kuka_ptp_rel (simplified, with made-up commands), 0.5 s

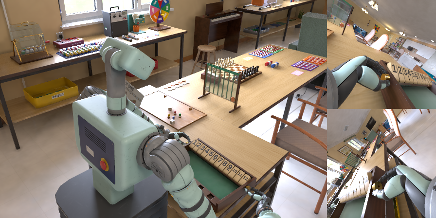R joints 13 28 9 60 132 -77 27, 478 -313 43, 10 99 -1, 93 -10 -34, 11, tips 12 23 105, 15 54 106, 5 38 59. L joints 57 42 -100 62 41 50 89, 521 108 46, -10 -97 -21, -99 10 -1, 15, tips 13 -24 104, 20 -52 105, 5 -52 105. Torso joints 303. Base. Camera -421 -702 973, 59 63 -50, 73 -68 1

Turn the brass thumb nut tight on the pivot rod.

R: PTP_REL {A1 0.07, A2 0.00, A3 -0.02, A4 -0.10, A5 -0.01, A6 0.00, A7 -0.02}
R: GRIP(13.0)
R: SET_thumb({thumb_x -14.7, thumb_y -9.7, thumb_z 3.0})
R: SET_index({index_x 10.5, index_y 9.4, index_z 3.1})
L: PTP_REL {A1 0.02, A2 -0.07, A3 -0.04, A4 -0.14, A5 -0.04, A6 0.06, A7 0.08}
L: GRIP(0.3)
